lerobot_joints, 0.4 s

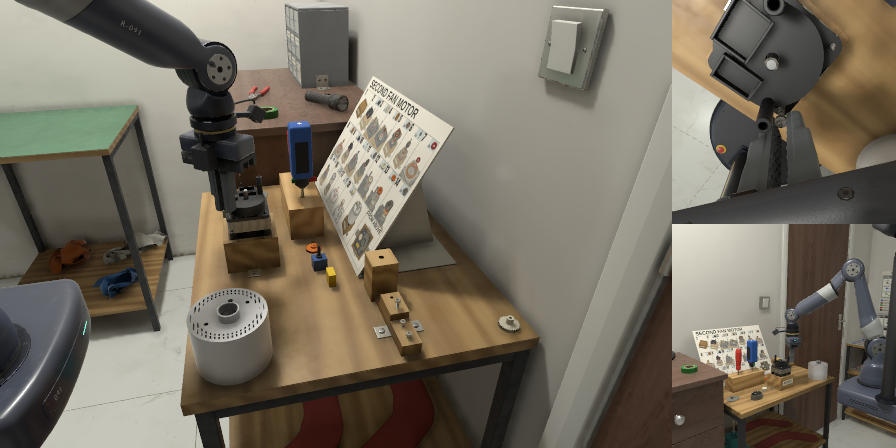R joints -32 27 97 1 57 -22, 399 213 137, -1 1 -100, 81 -59 -1, 8. Torso joints 476. Base. Camera 435 -463 468, 20 85 -50, 97 -23 -1
{"j1.pos": -31.7, "j2.pos": 26.7, "j3.pos": 96.6, "j4.pos": 0.9, "j5.pos": 57.1, "j6.pos": -22.4, "grip.pos": 7, "t1.pos": 476.2, "forward.pos": 0.0, "left.pos": 0.0, "turn_left.pos": 0.0}

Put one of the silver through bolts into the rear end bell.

{"j1.pos": -31.7, "j2.pos": 27.8, "j3.pos": 97.1, "j4.pos": 0.9, "j5.pos": 55.5, "j6.pos": -22.5, "grip.pos": 0, "t1.pos": 476.2, "forward.pos": 0.1, "left.pos": 0.2, "turn_left.pos": 0.0}
